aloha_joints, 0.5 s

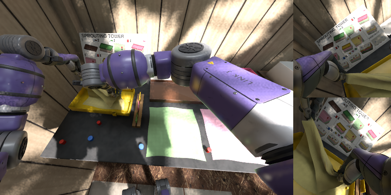R joints 111 3 -99 84 48 -89 103, 552 79 82, 0 -1 -100, 95 -31 0, 2, tips 15 30 124, 21 45 124, 5 48 125, -12 47 122. L joints 77 31 -20 85 43 -81 0, 650 235 160, 7 -2 -100, -95 30 -8, 0, tips 13 -41 125, 21 -53 126, 4 -48 124, -13 -48 121. Torso joints 407. Base. Camera 169 -16 481, 61 -13 -78, -21 -98 0
[1.338, 0.533, -0.349, 1.489, 0.752, -1.422, -0.005, 0.00, 0.013, -0.041, 0.125, 0.021, -0.053, 0.126, 0.004, -0.048, 0.124, -0.013, -0.048, 0.121, 1.943, 0.047, -1.719, 1.461, 0.838, -1.549, 1.805, 0.02, 0.015, 0.030, 0.124, 0.021, 0.045, 0.124, 0.005, 0.048, 0.125, -0.012, 0.047, 0.122, 0.407, 0.000, 0.000, 0.000]

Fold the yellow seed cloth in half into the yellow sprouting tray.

[1.333, 0.507, -0.365, 1.426, 0.732, -1.364, -0.028, 0.00, 0.016, -0.054, 0.120, 0.020, -0.043, 0.123, 0.004, -0.048, 0.124, -0.013, -0.048, 0.122, 1.931, 0.046, -1.724, 1.433, 0.827, -1.526, 1.791, 0.00, 0.016, 0.039, 0.122, 0.020, 0.040, 0.122, 0.005, 0.045, 0.124, -0.012, 0.047, 0.122, 0.407, 0.000, 0.000, 0.000]
